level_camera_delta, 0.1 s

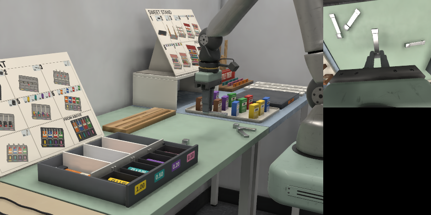R 157 320 1416, 0 100 1, -50 1 -86, 17. Base. Camera 415, 0 22 97, 100 -2 0

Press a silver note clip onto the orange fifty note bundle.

R463500464500500500483
